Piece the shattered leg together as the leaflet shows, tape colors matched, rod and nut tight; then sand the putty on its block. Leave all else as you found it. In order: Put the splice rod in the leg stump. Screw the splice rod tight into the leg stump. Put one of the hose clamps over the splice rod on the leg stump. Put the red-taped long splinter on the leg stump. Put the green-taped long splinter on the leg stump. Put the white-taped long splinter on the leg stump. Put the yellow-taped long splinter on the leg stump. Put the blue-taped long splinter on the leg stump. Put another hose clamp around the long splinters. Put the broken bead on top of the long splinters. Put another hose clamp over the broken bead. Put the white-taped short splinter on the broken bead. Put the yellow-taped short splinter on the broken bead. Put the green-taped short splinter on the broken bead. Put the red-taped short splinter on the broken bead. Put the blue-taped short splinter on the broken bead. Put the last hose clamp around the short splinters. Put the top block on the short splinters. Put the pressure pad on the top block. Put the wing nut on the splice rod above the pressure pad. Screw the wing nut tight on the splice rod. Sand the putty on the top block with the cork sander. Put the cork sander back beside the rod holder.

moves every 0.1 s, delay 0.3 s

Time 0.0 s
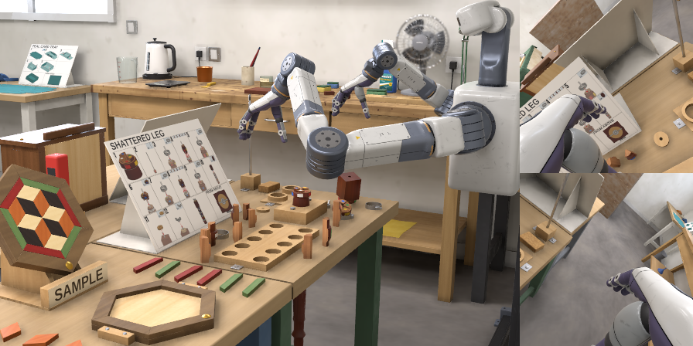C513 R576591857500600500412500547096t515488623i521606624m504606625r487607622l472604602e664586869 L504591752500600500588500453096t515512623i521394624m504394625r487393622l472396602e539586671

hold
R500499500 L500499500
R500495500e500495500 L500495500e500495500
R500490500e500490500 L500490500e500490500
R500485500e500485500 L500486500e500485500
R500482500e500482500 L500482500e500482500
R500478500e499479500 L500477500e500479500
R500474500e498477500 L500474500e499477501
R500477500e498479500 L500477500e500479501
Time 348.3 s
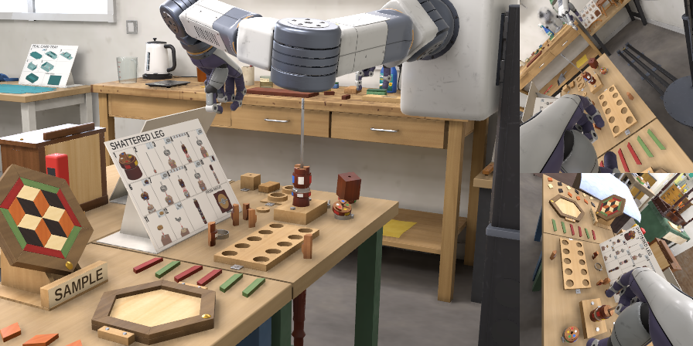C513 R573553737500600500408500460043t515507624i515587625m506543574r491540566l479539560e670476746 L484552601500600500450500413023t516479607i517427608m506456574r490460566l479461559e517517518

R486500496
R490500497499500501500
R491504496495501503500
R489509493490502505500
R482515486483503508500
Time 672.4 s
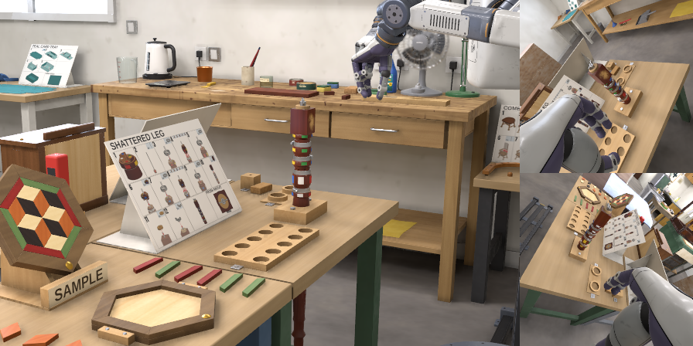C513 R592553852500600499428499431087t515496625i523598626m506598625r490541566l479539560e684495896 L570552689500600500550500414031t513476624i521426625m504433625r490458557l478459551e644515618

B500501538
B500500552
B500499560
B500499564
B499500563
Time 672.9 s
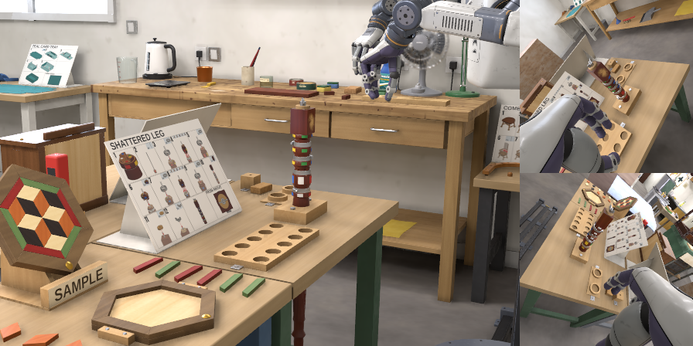C513 R587553848500600500432500426087t515496625i523598626m506598625r490541566l479539560e677495899 L574553684500600500556500417031t513476624i521426625m504433625r490458557l478459551e654515619

B499500556
B500500545
B500500529
B500500513
hold
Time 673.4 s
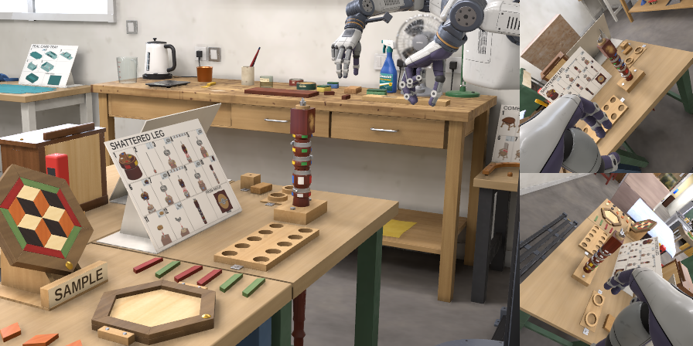C513 R569553824500600500451500413087t515496625i523598626m506598625r490541566l479539560e644495894 L595553662500600500573500432031t513476624i521426625m504433625r490458557l478459551e687515616

hold
hold
hold
R495507499
R487515500501501501500
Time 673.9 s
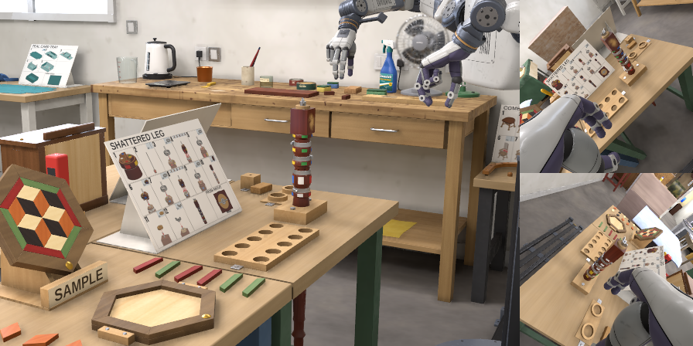C513 R566553819500600500456500410087t515496625i523598626m506598625r490541566l479539560e637495892 L600552658500600500577500436031t513476624i521426625m504433625r490458557l478459551e695515617

R478526501501501502500
R472533502501502502500
R468540501501502503500
R466541501502502504500
R466542501502502503500
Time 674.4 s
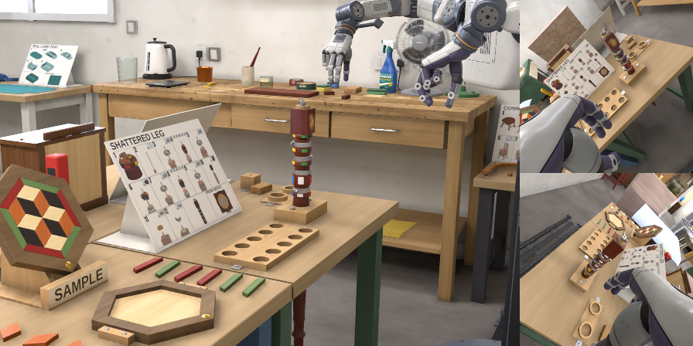C513 R561559818498600501455500411087t515496625i523598626m506598625r490541566l479539560e633502892 L601552657500600500577500436031t513476624i521426625m504433625r490458557l478459551e695515617

R465542501502502503500
R465542501502502504500
R465541501502502504500
R465542500502502504500
R465542501502502504500
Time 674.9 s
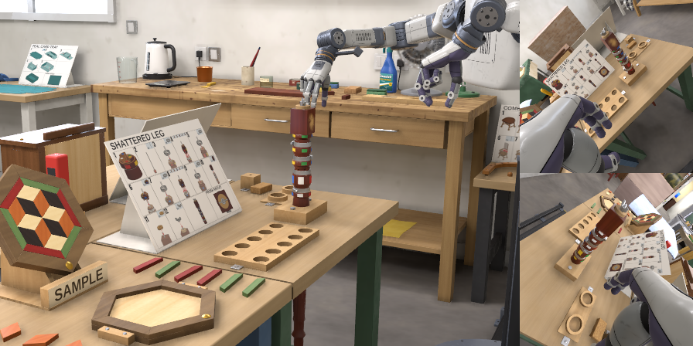C513 R543580819495600503452500412087t515496625i523598626m506598625r490541566l479539560e622529887 L601552657500600500577500436031t513476624i521426625m504433625r490458557l478459551e695515617

R465542501503502504500
R465542501503502504500
R465542501502502504500
R465540501502502503500
R468538501502502503500
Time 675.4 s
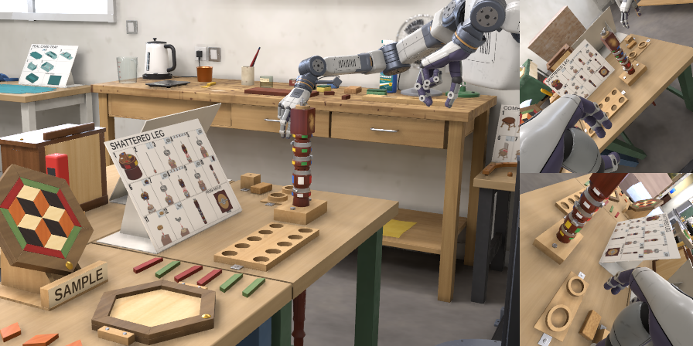C513 R525602820489599506449500414087t515496625i523598626m506598625r490541566l479539560e613548875 L601552657500600500577500436031t513476624i521426625m504433625r490458557l478459551e695515617

R470535501502502504500
R475531502502502503500
R480526501502502503500
R487522501
R493519501
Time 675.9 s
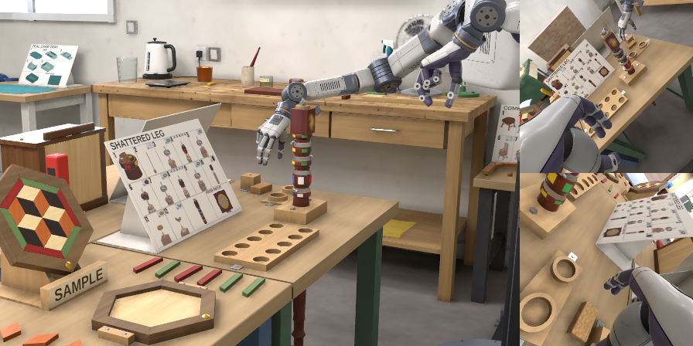C513 R508623820485598510446500416087t515496625i523598626m506598625r490541566l479539560e603559859 L600552657500600500577500436031t513476624i521426625m504433625r490458557l478459551e695515617

R496514501
R498509500
R499504501
R500502500
hold
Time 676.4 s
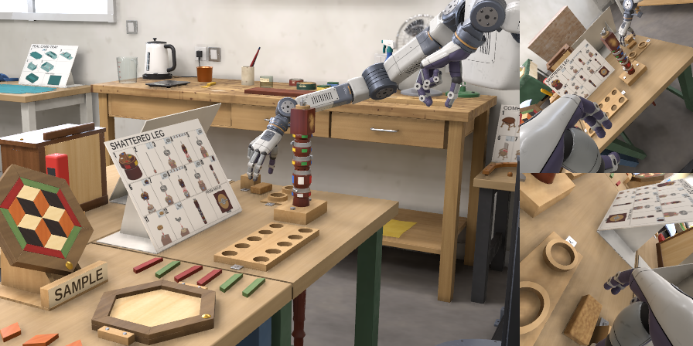C513 R502634820483598512445500417087t515496625i523598626m506598625r490541566l479539560e598563849 L601552657500600500577500436031t513476624i521426625m504433625r490458557l478459551e695515617

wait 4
R500500501
hold
R500500501
hold
hold
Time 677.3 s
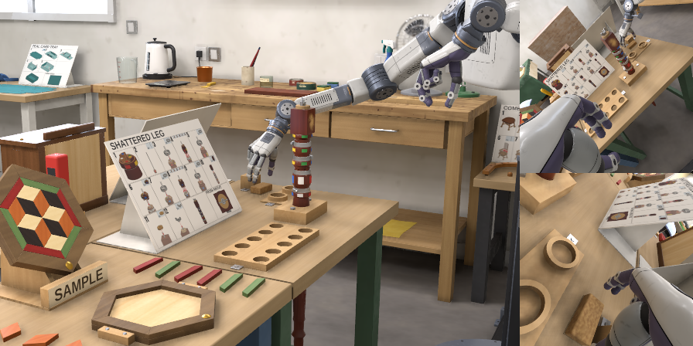C513 R502635821483598512445500417087t515496625i523598626m506598625r490541566l479539560e598563848 L601552657500600500577500436031t513476624i521426625m504433625r490458557l478459551e695515617

R501505500t500502500i500499500m500499500
R501510501t500507501i500497500m500496500r500500499l500500499
R500513500500501500500t500502500i500499500m500499500r500499500l501500500
R499512500t500506501i500497501m500496500r500500499l500500499
R500510500t500497499i500501500m500501500r500500501l500500501
R500508500m500501500
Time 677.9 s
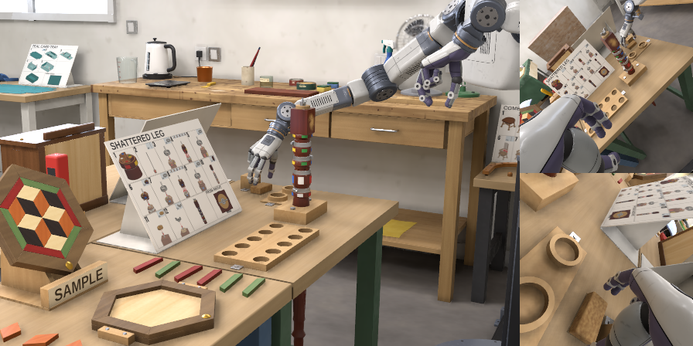C513 R502638821483598512445500417081t515500625i523595626m506596625r490541565l478539559e598564847 L601552657500600500577500436031t513476624i521426625m504433625r490458557l478459551e695515617

R500507500i500501499
R500506500t500499500
R500506500
R499505500
R500503500
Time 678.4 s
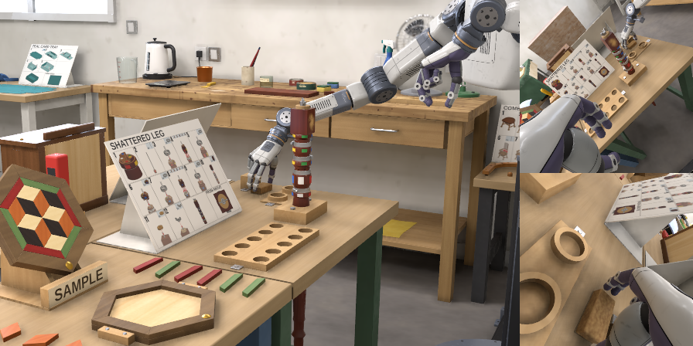C513 R502643821483598512444500417083t515498624i523596625m506596625r490540566l478539560e597565844 L601552657500600500577500436031t513476624i521426625m504433625r490458557l478459551e695515617

hold
hold
hold
Rt500504500i500494500m500495500
hold
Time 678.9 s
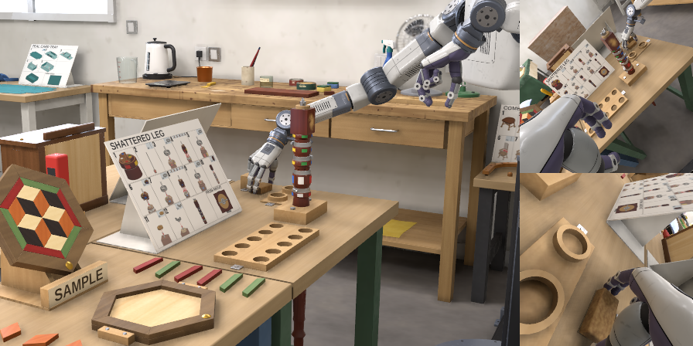C513 R502644821483598512444500417083t515498625i523596625m506596625r490540566l478539560e596565842 L601552657500600500577500436031t513476624i521426625m504433625r490458557l478459551e695515617

Ri500494500m500495500
Rt500503500i500494500m500495500
Rt500504500i500494500m500495500
Ri500494500m500495500
Rt500499500i500499500m500495500
Rm500495500
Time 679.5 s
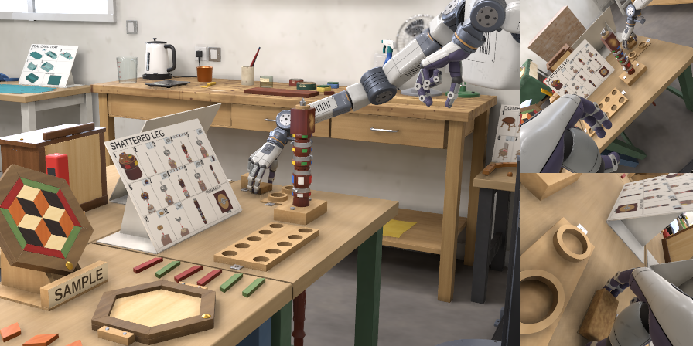C513 R502644821483598512444500417072t515502625i523588625m506590625r490540566l478539560e596565843 L601552657500600500577500436031t513476624i521426625m504433625r490458557l478459551e695515617

Rt500505500i500497500m500498499l501500499
Rt501518500i500492500m500495499r500500498l501500498
Rt501529498i499487499m500490498r500500497l501500497
Rt501531497i499485499m500487498r500500497
Rt501531496i499483498m500485497r500500497l501500497
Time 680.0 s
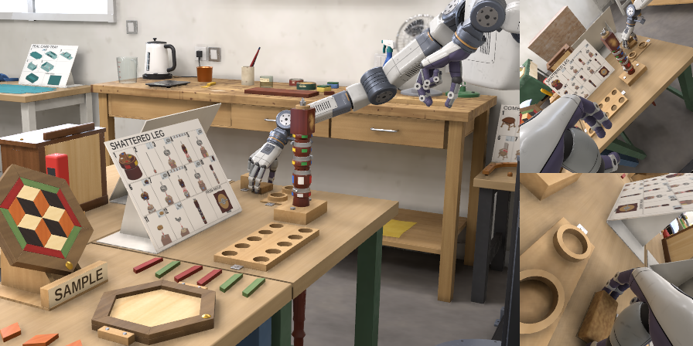C513 R502644821483598512444500417068t515502625i523585625m506585625r490540566l479539560e596565843 L601552657500600500577500436031t513476624i521426625m504433625r490458557l478459551e695515617

Rr500500497
Rt502530496r500500497l500500498
Rr500500497l500500498
hold
R500499500t503530497r500501497l500501498
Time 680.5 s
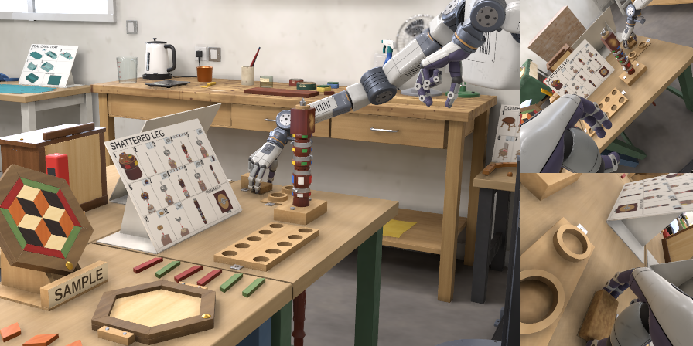C513 R502644821483598512444500417064t515505624i524584625m507585625r490540561l479539555e596565843 L601552657500600500577500436031t513476624i521426625m504433625r490458557l478459551e695515617

R500492500501500502500
R500484500503500504500
R502477499504500506500r499501499l500501499e512494526
R504473498505499508500
R509471494506499509500
R515470489506499510500r500501499l500501499
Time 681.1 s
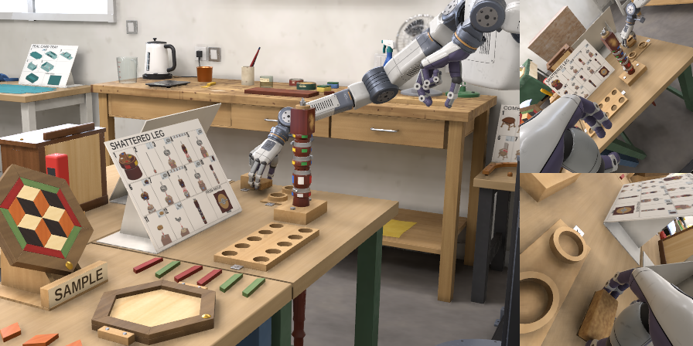C513 R502640821479597515444500417064t516505625i524584625m507584625r491541557l479540552e598565846 L600552657500600500577500436031t513476624i521426625m504433625r490458557l478459551e695515617

R522468483507499511500
R529465479508499513500
R531463476509499514500
R531463476509499514500
R531463477509499515500
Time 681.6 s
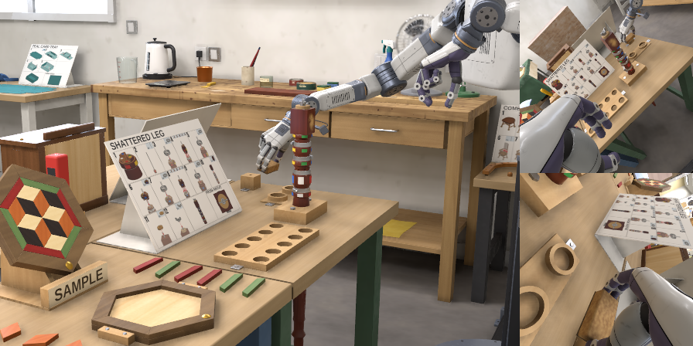C513 R509624816462589525445500416064t516505625i524584625m507584625r490542556l478542551e608562861 L600552657500600500577500436031t513476624i521426625m504433625r490458557l478459551e695515617

R531463477509499515500
R531464477509499515500e522515497
R531464477509499514500
R531464477509499514500
R530464477509499515500
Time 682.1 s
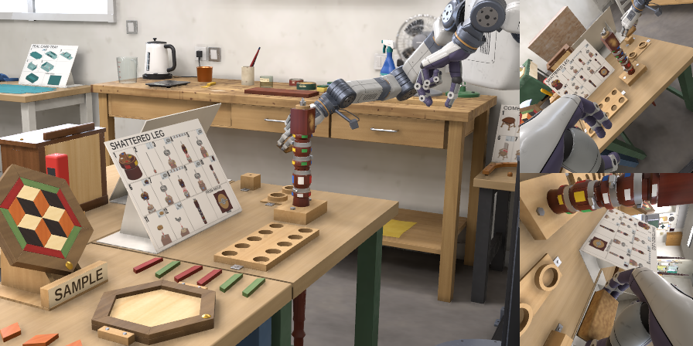C513 R524604804440571537447499415064t516505625i524584625m507584625r490542556l478542551e621565867 L601552657500600500577500436031t513476624i521426625m504433625r490458557l478459551e695515617

R531466476509499515500
R531468473510499515500
R527473468510500516500
R524479461510499517500
R519488455510499517500
